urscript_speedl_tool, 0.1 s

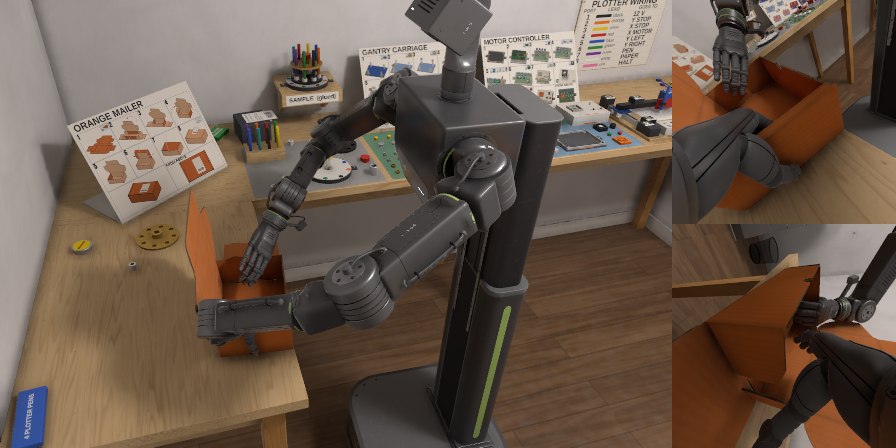R -210 864 1047, -68 73 -6, 8 0 -100, 81, tips 13 -31 89, 18 110 90, 3 111 91, -11 111 87, -26 105 71. L -165 901 833, 23 97 0, 2 0 -100, 23, tips 13 -22 105, 18 -57 105, 3 -58 106, -11 -58 102, -23 -60 92. Base. Camera 1769, 0 57 82, 100 -1 0

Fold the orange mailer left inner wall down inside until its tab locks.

speedl(in_tool([-0.061, -0.054, -0.110, 0.00, 0.00, 0.00]), a=5) # right
rq_move(0) # right
set_thumb([0.000, 0.000, 0.000]) # right
set_index([0.000, 0.000, 0.000]) # right
set_middle([0.000, 0.000, 0.000]) # right
set_ring([0.000, 0.000, 0.000]) # right
set_little([0.000, 0.000, 0.000]) # right
speedl(in_tool([0.001, -0.007, -0.022, 0.00, 0.00, 0.00]), a=5) # left
rq_move(177) # left
set_thumb([0.000, 0.000, 0.000]) # left
set_index([0.000, 0.000, 0.000]) # left
set_middle([0.000, 0.000, 0.000]) # left
set_ring([0.000, 0.000, 0.000]) # left
set_little([0.000, 0.000, 0.000]) # left
set_base([0.000, 0.000, 0.00])
